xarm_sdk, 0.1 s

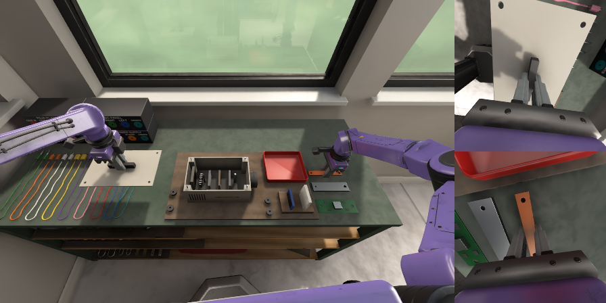R 532 -480 12, 0 0 -100, 100 -10 0, 21. L 537 319 180, 0 0 -100, 100 -9 0, 13. Base. Head -6 52. Camera 126 -7 727, 62 -6 -78, -10 -100 0
right.set_servo_cartesian([532.0, -480.4, 12.1, 179.9, 0.0, 84.4])
right.set_gripper_position(190)
left.set_servo_cartesian([537.2, 318.9, 179.7, 180.0, 0.0, 84.7])
left.set_gripper_position(121)
base.move(0.0, 0.0, 0.0)
head.move(-5.7, 51.5)

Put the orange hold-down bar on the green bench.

right.set_servo_cartesian([532.0, -480.5, 11.9, 179.8, 0.0, 84.4])
right.set_gripper_position(316)
left.set_servo_cartesian([537.1, 318.9, 180.4, 180.0, 0.0, 84.7])
left.set_gripper_position(67)
